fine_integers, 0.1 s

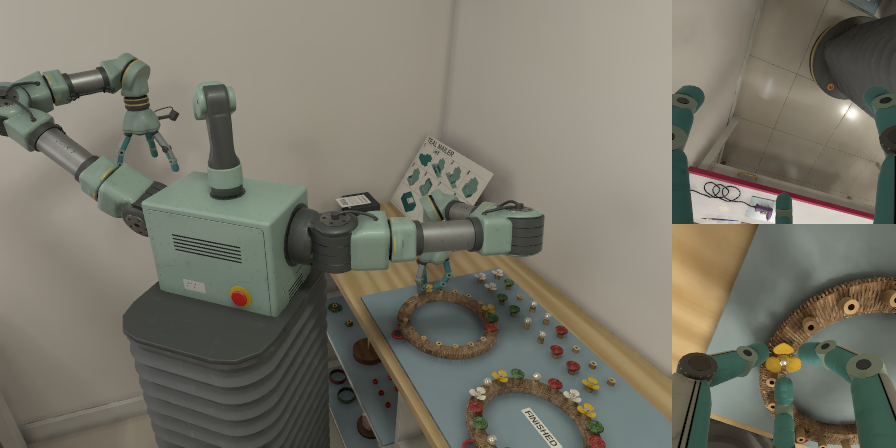R 399 -358 886, 0 0 -100, -79 -61 0, 31, tips 0 -24 146, 20 11 146, -20 12 146. L 264 399 1198, 0 0 -100, 0 -100 0, 142, tips 0 82 147, 71 -41 147, -71 -41 147. Base. Camera -695 -488 1657, 83 30 -48, 34 -94 -1
39852,-35754,88645,-28207,13796,48,3108,0,-2390,14632,2022,1147,14622,-2041,1161,14633,26376,39891,119781,31402,11,-25,14210,0,8201,14656,7112,-4100,14652,-7111,-4101,14653,0,0,0

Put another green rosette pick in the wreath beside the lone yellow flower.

40918,-37598,90292,-28425,13350,51,3652,0,-2643,14628,2277,1266,14624,-2273,1325,14633,26386,39890,119778,31401,9,-5,14210,0,8201,14656,7112,-4100,14653,-7111,-4102,14653,-8,-6,0
